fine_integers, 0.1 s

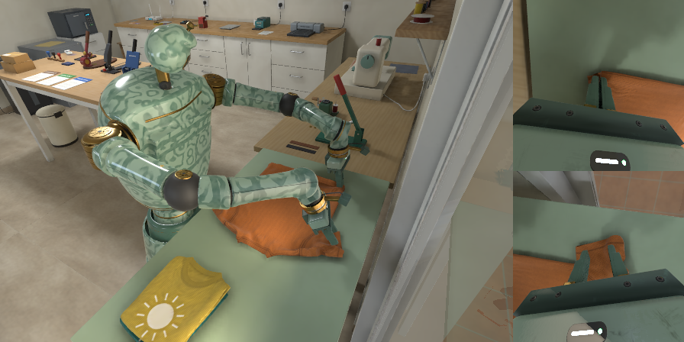R 716 -33 844, 43 17 -89, 37 -93 0, 34. L 656 233 822, 18 -1 -98, 1 -100 1, 2. Base. Camera 835 -614 1492, -43 68 -59, 86 51 -4
71643,-3297,84411,-29101,-5643,-7177,3426,65575,23327,82198,31218,121,2755,242,0,0,0

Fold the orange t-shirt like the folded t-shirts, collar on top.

72088,-3133,82628,-29081,-5665,-7190,3426,65574,23350,82187,31227,120,2753,0,1,0,0
